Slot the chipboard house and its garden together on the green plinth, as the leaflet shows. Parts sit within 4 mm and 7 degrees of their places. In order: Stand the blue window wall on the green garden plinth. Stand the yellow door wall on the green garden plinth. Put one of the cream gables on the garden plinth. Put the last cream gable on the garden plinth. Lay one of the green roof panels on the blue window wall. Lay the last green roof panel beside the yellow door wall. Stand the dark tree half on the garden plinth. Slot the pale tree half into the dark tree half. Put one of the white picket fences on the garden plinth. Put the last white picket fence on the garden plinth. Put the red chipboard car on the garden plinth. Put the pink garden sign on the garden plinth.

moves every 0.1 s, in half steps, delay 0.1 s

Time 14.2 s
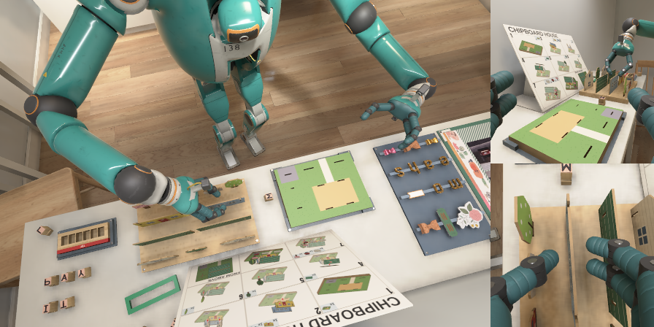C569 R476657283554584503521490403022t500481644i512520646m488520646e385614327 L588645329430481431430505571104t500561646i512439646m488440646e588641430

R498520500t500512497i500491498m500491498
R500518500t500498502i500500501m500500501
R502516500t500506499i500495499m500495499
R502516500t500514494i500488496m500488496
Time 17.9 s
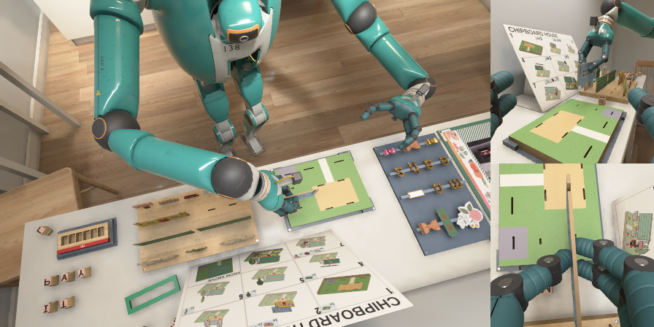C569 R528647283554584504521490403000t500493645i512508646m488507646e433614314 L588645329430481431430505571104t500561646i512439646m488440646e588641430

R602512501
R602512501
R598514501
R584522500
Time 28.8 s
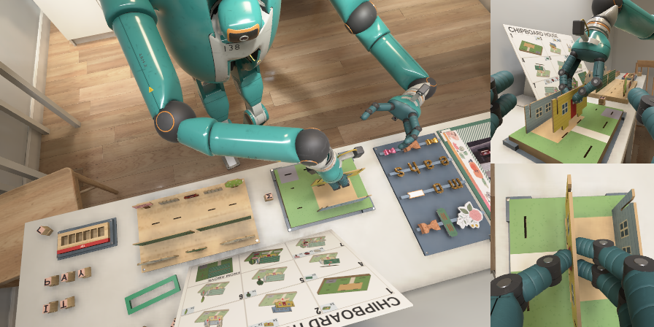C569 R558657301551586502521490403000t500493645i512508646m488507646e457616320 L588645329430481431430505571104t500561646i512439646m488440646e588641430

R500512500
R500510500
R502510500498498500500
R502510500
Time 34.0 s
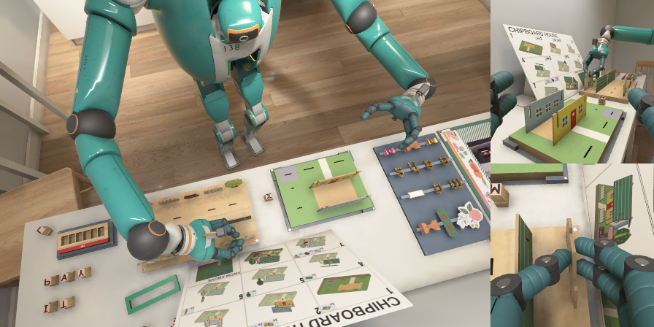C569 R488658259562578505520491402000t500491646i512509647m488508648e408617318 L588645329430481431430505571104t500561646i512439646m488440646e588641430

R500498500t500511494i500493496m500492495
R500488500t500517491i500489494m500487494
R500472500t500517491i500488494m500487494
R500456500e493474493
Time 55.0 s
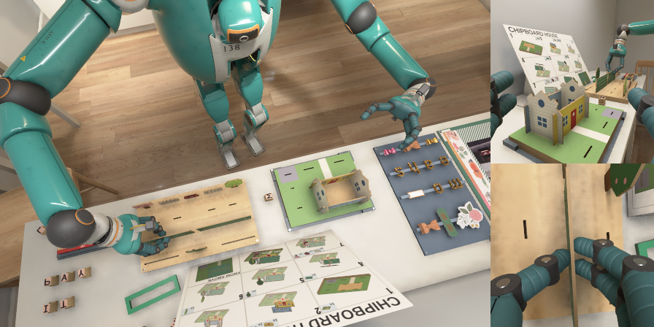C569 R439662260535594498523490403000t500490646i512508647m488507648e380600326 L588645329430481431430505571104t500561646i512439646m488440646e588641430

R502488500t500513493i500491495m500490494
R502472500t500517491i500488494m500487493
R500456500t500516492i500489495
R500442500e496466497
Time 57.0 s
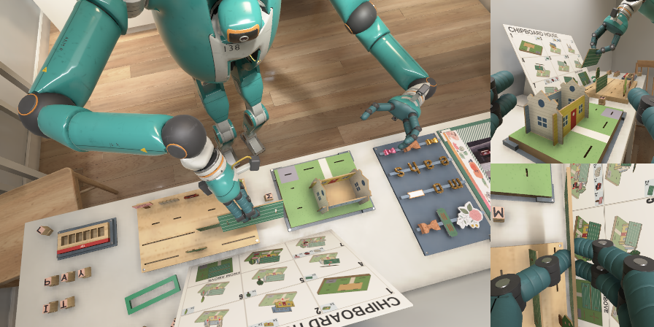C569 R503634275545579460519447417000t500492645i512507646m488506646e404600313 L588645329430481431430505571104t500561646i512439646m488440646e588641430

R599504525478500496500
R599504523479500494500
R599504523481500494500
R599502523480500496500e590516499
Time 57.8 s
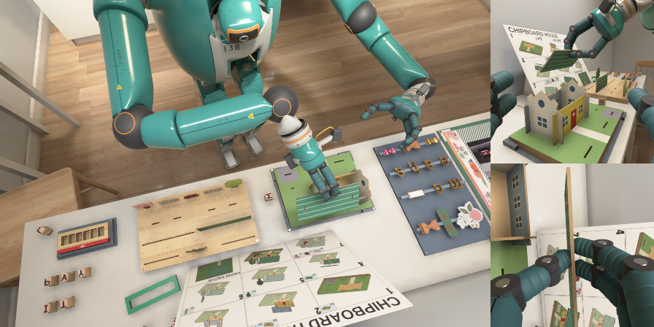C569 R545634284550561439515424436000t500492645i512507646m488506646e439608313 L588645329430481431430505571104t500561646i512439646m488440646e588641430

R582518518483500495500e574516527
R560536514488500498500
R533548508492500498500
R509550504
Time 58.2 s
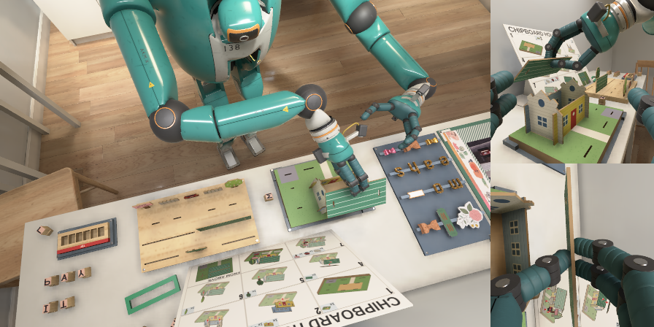C569 R562639287552553433513417445000t500492645i512507646m488506646e456612318 L588645329430481431430505571104t500561646i512439646m488440646e588641430

R500542502
R498530500
R500516500
hold
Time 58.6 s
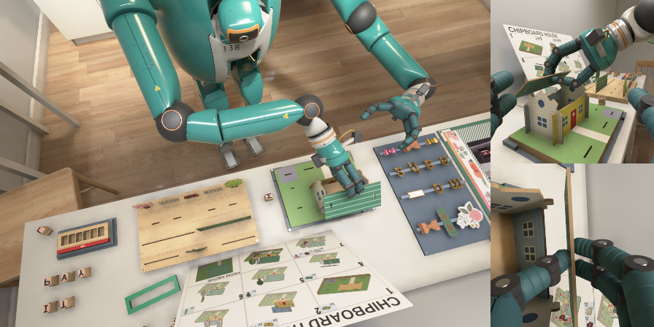C569 R562648288552552432512417446000t500492645i512507646m488506646e457617321 L588645329430481431430505571104t500561646i512439646m488440646e588641430

R500502500
hold
hold
R499502504
R499506506
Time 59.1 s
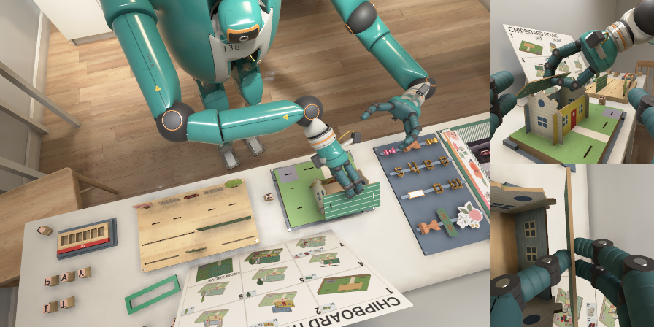C569 R562648288552552432513417446000t500492645i512507646m488506646e457618321 L588645329430481431430505571104t500561646i512439646m488440646e588641430

R499508506498500500500
R499508506
R499506506
R499506506
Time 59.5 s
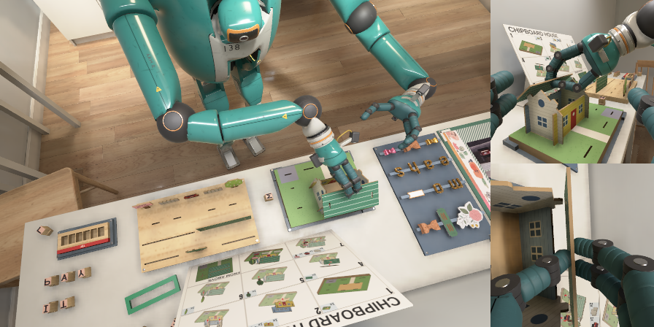C569 R562650289552551432512416447000t500492645i512507646m488506646e457619322 L588645329430481431430505571104t500561646i512439646m488440646e588641430

R499508506e502498498
R499508506
R499506504
R499506504
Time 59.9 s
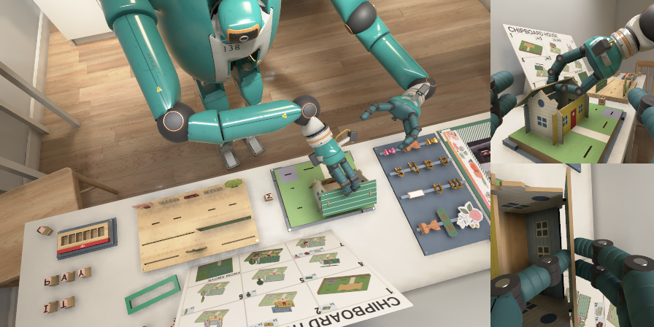C569 R562651290552551432512416447000t500492645i512507646m488506646e456620322 L588645329430481431430505571104t500561646i512439646m488440646e588641430

R499504504
hold
hold
R500500500t500511494i500491496m500491496
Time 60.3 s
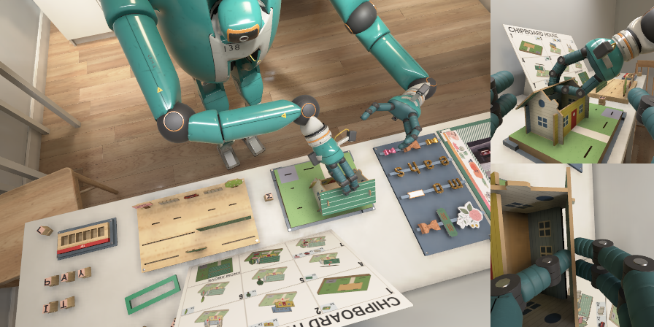C569 R561652291552551432512416447000t500492644i512507646m488507646e456620322 L588645329430481431430505571104t500561646i512439646m488440646e588641430

R500498500t500504498i500497499m500497499
Rt500499500i500501500m500501500
Rt500498500i500502500m500502500
Rt500497500i500503500m500503500
R500498500t500496500i500504500m500504500
R498490510t500494500i500505500m500506500
R494480521i500505500m500506500
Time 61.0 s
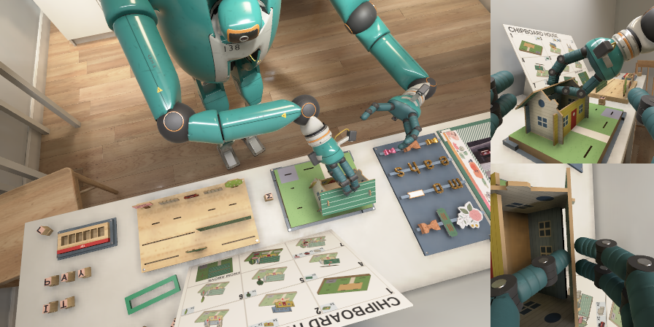C569 R561652291552551432512416447005t500489645i512511646m488510646e456620322 L588645329430481431430505571104t500561646i512439646m488440646e588641430

R492472529
R486470528502500500500
R460476507509496494500t500499500
R430488482519492485500e402500471
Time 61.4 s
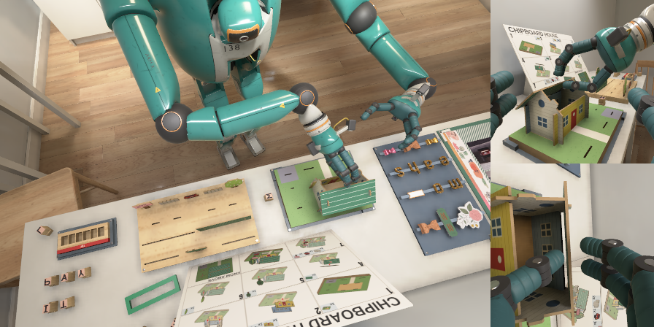C569 R559646296552552432512417446015t500484645i512515646m488516646e455619321 L588645329430481431430505571104t500561646i512439646m488440646e588641430

R410500470524488480500e371500473
R404504467527488479500e362498486
R404508467527488479500e362492496
R404508469526488481500
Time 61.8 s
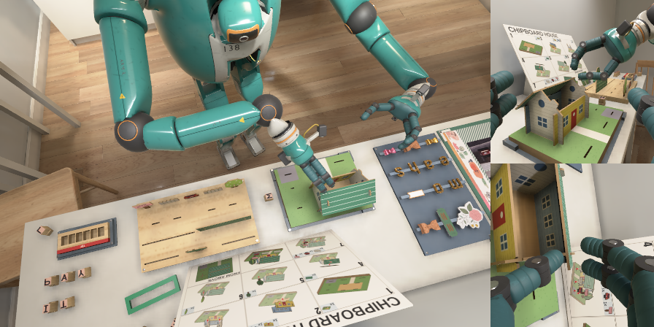C569 R539645291566554448506427432016t500483645i512516646m488516646e422618316 L588645329430481431430505571104t500561646i512439646m488440646e588641430

R404510469528488481500
R406506470527488479500
R410508470524488480500
R415508473524488482500e423418508
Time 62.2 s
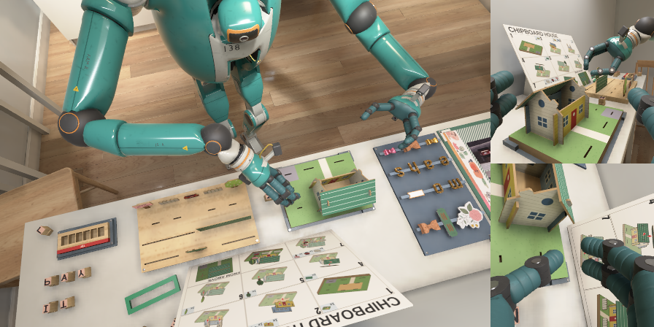C569 R521647285576553463503440420016t500483645i512516646m488516646e402613318 L588645329430481431430505571104t500561646i512439646m488440646e588641430

R439504480519490485500
R462500485512496490500
R477504492507498493500e492462498
R480504496507496495500e494468499
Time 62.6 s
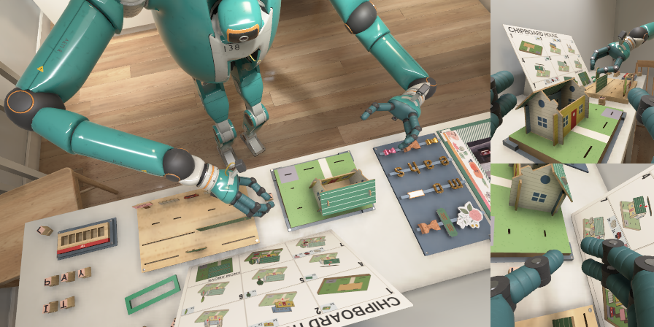C569 R507648281584549476503451413016t500483645i512516646m488516646e391598319 L588645329430481431430505571104t500561646i512439646m488440646e588641430

R480500490505498497500e494478501
R480504488505500497500e486510508
R481502492507498495500e479536516
R478504496507496495500e478540520
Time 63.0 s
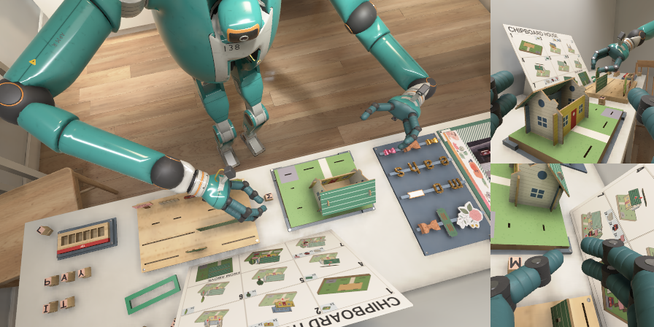C569 R503649279586547479503454411016t500483645i512516646m488516646e388595320 L588645329430481431430505571104t500561646i512439646m488440646e588641430

R479498494505496495500
R462504487510496492500e476548528
R431512477519492485500e470566541
R412510471524488480500
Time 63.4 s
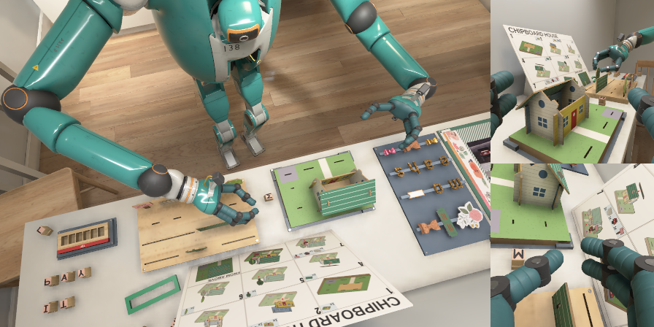C569 R495650276589544486504462408016t500483645i512516646m488516646e382608327 L589645329430481431430505571104t500561646i512439646m488440646e588641430

R406506470525488478500
R406508470527488479500e505564525
R406508468527488479500e523566517
R410516470526488481500e540554502
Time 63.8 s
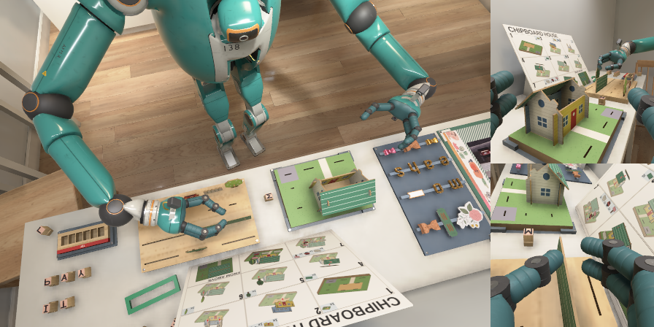C569 R477651271595532500507478403016t500483645i512516646m488516646e380618332 L588645329430482431430505571104t500561646i512439646m488440646e588641430

R417516474524488482500e552536486
R437522480519490485500e560522475
R467536490512494492500
R496542497505496497500
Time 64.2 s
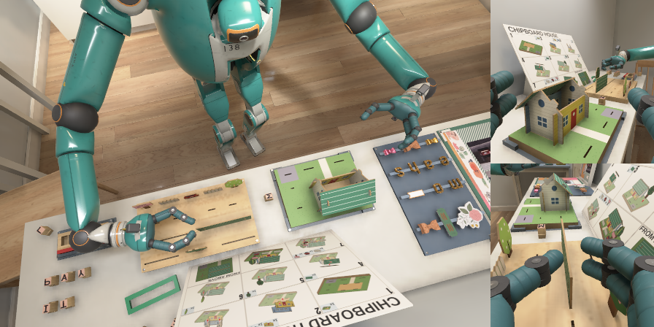C569 R457655265598516512513495401016t500483645i512516646m488516646e393627330 L588645329430482431430505571104t500561646i512439646m488440646e588641430

R514538503
R520530504
R516524503
R512518502
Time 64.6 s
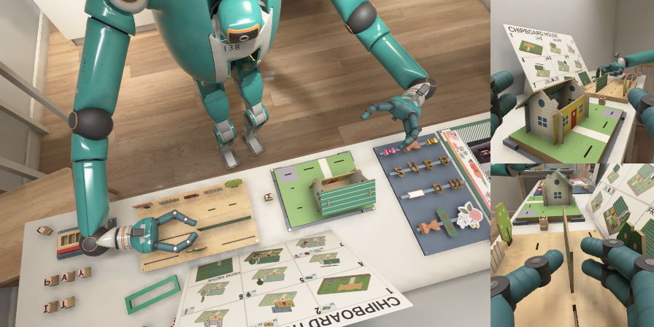C569 R460663266598515514515496401016t500483645i512516646m488516646e399630328 L588645329430481431430505571104t500561646i512439646m488440646e588641430

hold
R502502500
hold
hold
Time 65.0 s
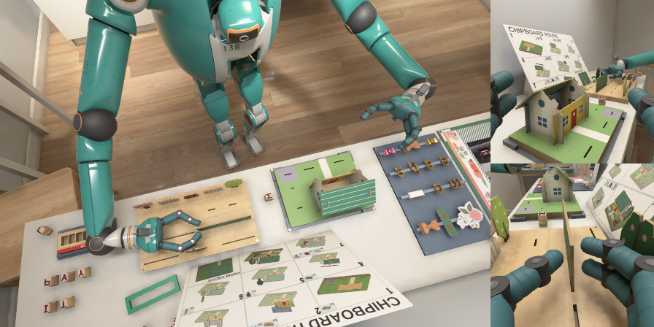C569 R461665266598515514515496401016t500483645i512516646m488516646e400630328 L588645329430481431430505571104t500561646i512439646m488440646e588641430

R498504500t500504500i500496500m500495500
R496508501
R496506501i500496500m500495500
Rt500504500i500496500m500495500
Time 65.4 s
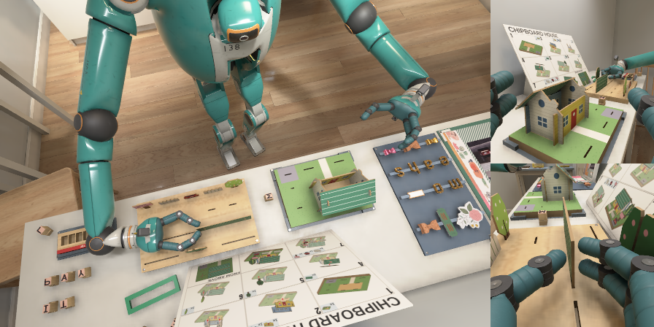C569 R460666266598515514515496401008t500487645i512512646m488512647e400630328 L588645329430481431430505571104t500561646i512439646m488440646e588641430

Ri500496500m500495500
Rt500504501i500496500m500495500
Rt500504501i500496500m500495500
R500498500t500502500i500496500m500500499
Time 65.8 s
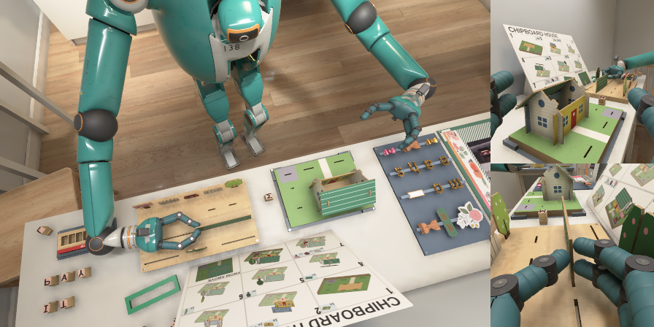C569 R460666266598515514515496401001t500490646i512509646m488508647e400630328 L588645329430481431430505571104t500561646i512439646m488440646e588641430

R500486500i500499500m500498499
R502472500t500513494i500491496m500489495
R504456501502500500500t500524486i500483490m500480490
R513446505504500501500t500530479i500477486m500475486
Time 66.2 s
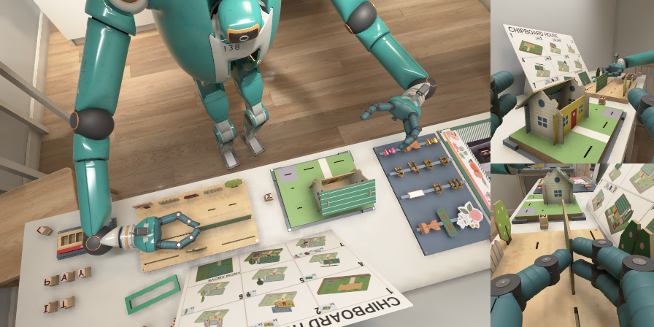C569 R460662266598516514515496401000t500492645i512507646m488507646e398630329 L588645329430481431430505571104t500561646i512439646m488440646e588641430

R540446514512500502500t500529481i500477487
R567450523522500504500e476492508
R586462531527500505500e487494502
R593476534529500506500
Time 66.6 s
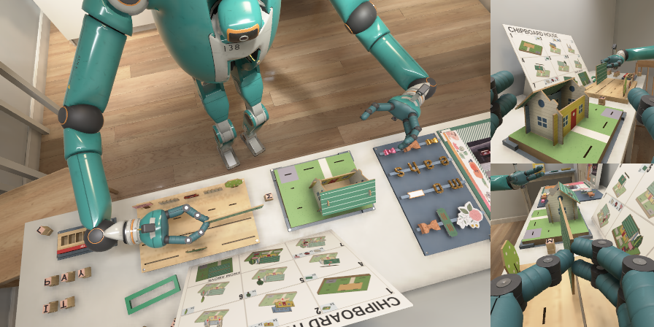C569 R474650271597517516515511402000t500493644i512507646m488506646e391628331 L588645329430481431430505571104t500561646i512439646m488440646e588641430

R595480535529500506500
R597480533529500506500
R597482533529500508500
R597480535529500508500
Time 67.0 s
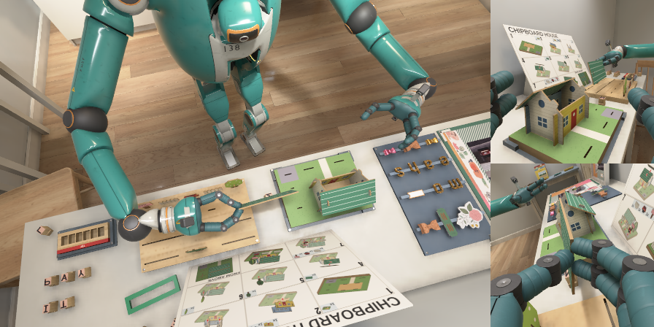C569 R492646278596518520514530406000t500493644i512507646m488506646e394629329 L588645329430481431430505571104t500561646i512439646m488440646e588641430

R595480535529500508500e536492481
R595482535529500506500e541490477
R596482533529502506500
R595484535529500508500
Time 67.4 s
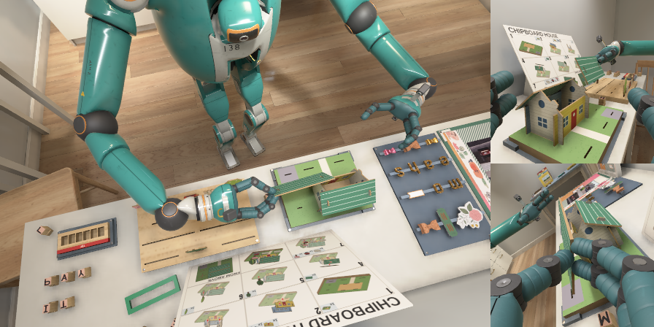C569 R516642286595518524511554416000t500493644i512507646m488506646e406627324 L588645329430481431430505571104t500561646i512439646m488440646e588641430

R595480535529500508500
R594484532529500508500
R580502528524500505500
R561522522518500503500
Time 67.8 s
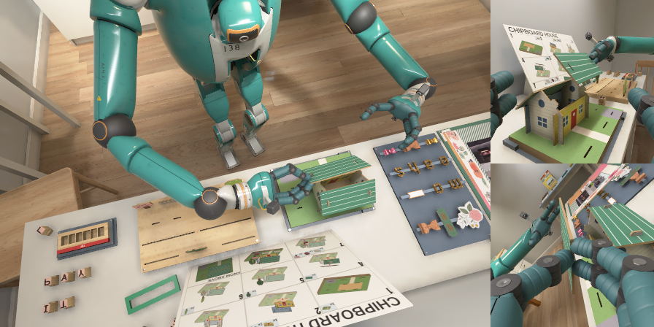C569 R534638293594518528508569428000t500493644i512507646m488506646e416626320 L588645329430481431430505571104t500561646i512439646m488440646e588641430

R532540512512500502500
R511546504
R502544502500502500500e508514510
R500532500
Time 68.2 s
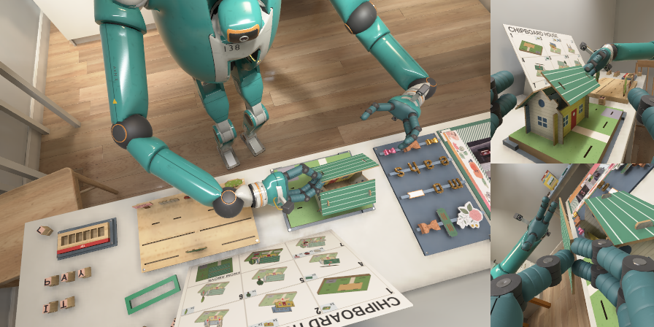C569 R541648296594517529507574433000t500493644i512507646m488506646e425630322 L588645329430481431430505571104t500561646i512439646m488440646e588641430

R498516500
hold
R500500500
hold
hold
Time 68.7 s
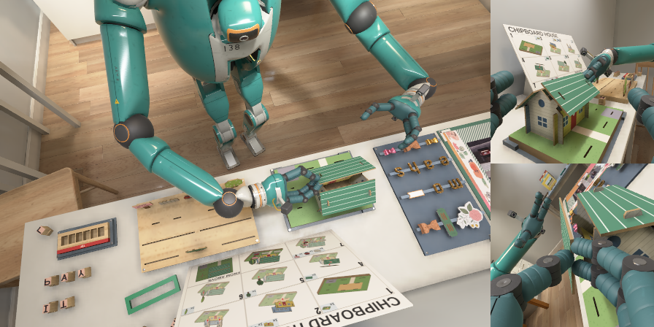C569 R541650296594517529507574433000t500493644i512507646m488506646e425631323 L588645329430481431430505571104t500561646i512439646m488440646e588641430

R501502496500502502500
R501504494499504504500
R501506494501504504500
R501508494
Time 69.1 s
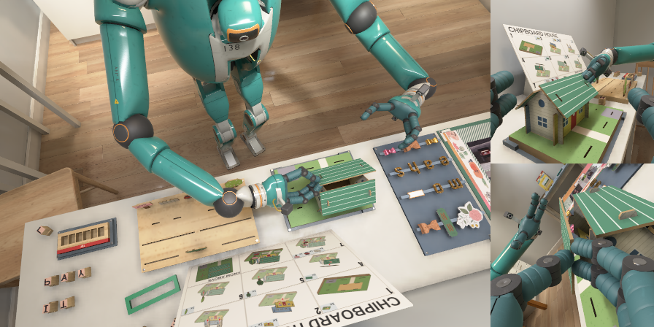C569 R541651294594519527504574433000t500493644i512507646m488506646e425631322 L588645329430481431430505571104t500561646i512439646m488440646e588641430

R502508492500502502500
R501508494
R501508494
R501508494
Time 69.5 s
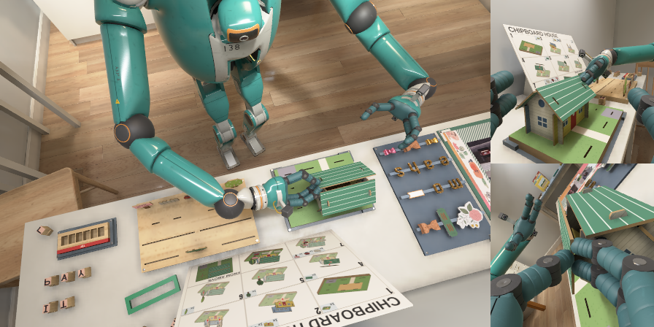C569 R541653293594520526503574433000t500493644i512507646m488506646e426631323 L588645329430481431430505571104t500561646i512439646m488440646e588641430

R502510492t500527482i500476486
R502510492
R500498500
Rt500526483i500475485m500482490
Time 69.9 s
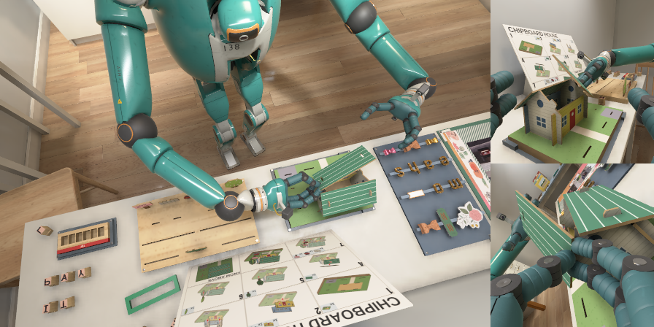C569 R541653293594520526503574433000t500500641i512501643m488499643e427631323 L588645329430481431430505571104t500561646i512439646m488440646e588641430

Rt500520487i500485491m500484491
hold
Ri500484491m500483490
Rt500520486
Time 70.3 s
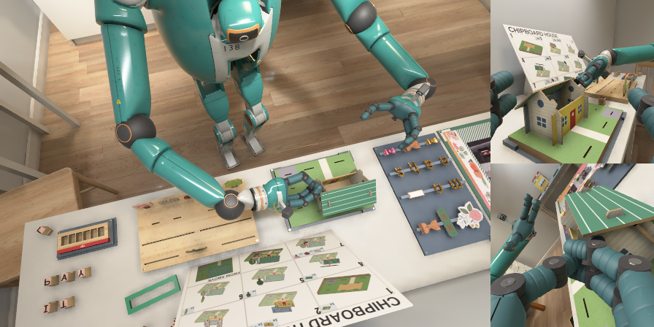C569 R541653293594520526503574433000t500500641i512501643m488500643e427631323 L588645329430481431430505571104t500561646i512439646m488440646e588641430

hold
Rt500515490i500488493m500487493
Rt500510494i500493496m500492496
Rt500504497i500498499m500497499
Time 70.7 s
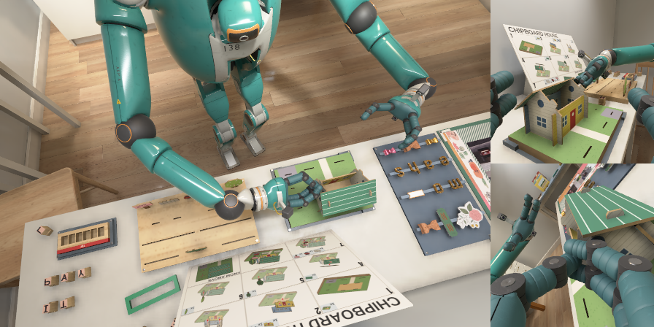C569 R541653293594520526503574433000t500500641i512502644m488500644e427631323 L588645329430481431430505571104t500561646i512439646m488440646e588641430

Rt500498500i500502501m500501501
Rt500493502i500505502m500505502
Ri500505502 E501502
E514517
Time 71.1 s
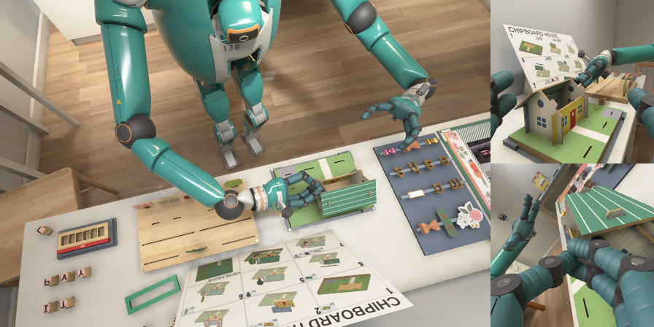C569 R541653293594520526503574433000t500495643i512506645m488503645e427631323 L588645329430481431430505571104t500561646i512439646m488440646e588641430

Ri500502501 E537543
E559569
Rt500501500i500499500m500500501 E568579
Rm500499500 E557567
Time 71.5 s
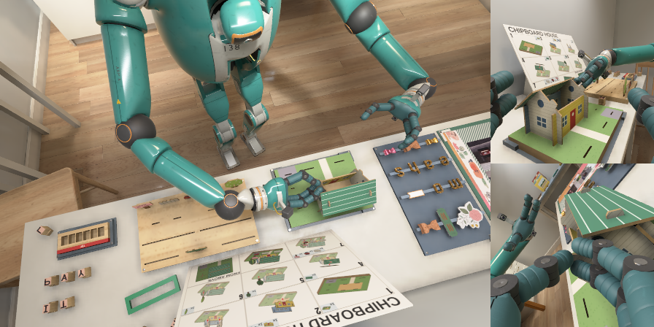C569 R541653293594520526503574433000t500492643i512508646m488505646e427631323 L588645329430481431430505571104t500561646i512439646m488440646e588641430

hold
Rt500501501
hold
Ri500499500
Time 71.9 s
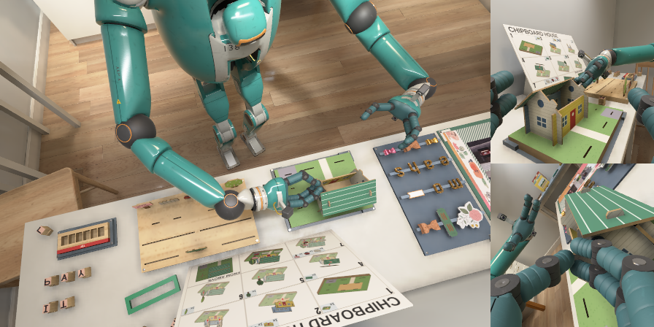C569 R541653293594520526503574433000t500493644i512507646m488505646e427631323 L588645329430481431430505571104t500561646i512439646m488440646e588641430

Rt500501500m500498499
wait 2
R483498497m500499500 L504502518501502494500
R464494495t500496501i500504500m500504500 L505504540505506487500
R446488497497498501500t500491501i500508500m500509500 L509504565507508479500
